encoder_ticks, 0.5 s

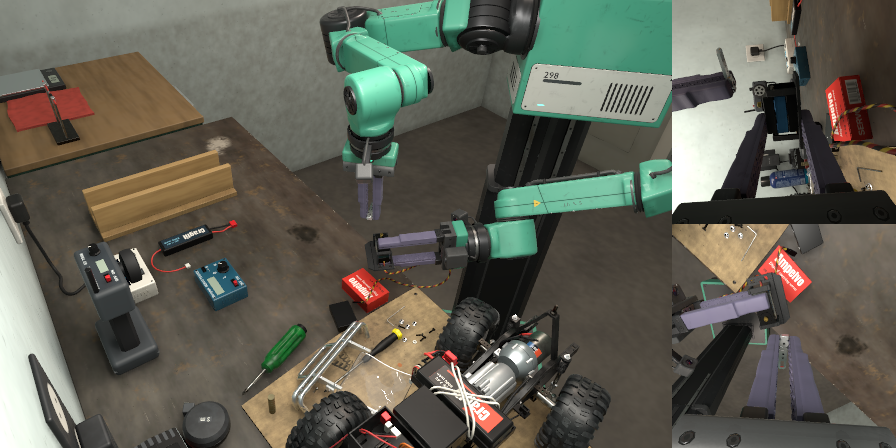R joints -43 72 42 135 85 -101 -143, 306 -352 157, -11 5 -99, -7 -100 -4, 10. L joints 65 -8 -121 84 123 35 41, 339 -317 96, 24 -96 -11, -4 10 -99, 34. Torso joints 878. Camera 997 -299 699, -76 -12 -64, -18 98 2
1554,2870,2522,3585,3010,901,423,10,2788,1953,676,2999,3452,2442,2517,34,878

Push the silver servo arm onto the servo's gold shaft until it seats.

1599,2968,2411,3564,3035,993,281,0,2787,1953,675,2998,3450,2443,2518,24,879
